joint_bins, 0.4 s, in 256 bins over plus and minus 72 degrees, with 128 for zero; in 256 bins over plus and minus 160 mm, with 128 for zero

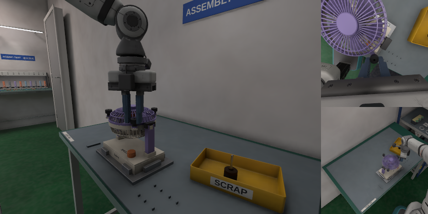R joints 43 13 107 0 60 -63, 397 -320 166, 0 0 -100, 33 -94 0, 21. Torso joints 372. Base. Camera 98 -593 275, 83 53 -19, 54 -84 1

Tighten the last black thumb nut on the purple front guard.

128 128 128 128 128 163 24 128 128 128 128
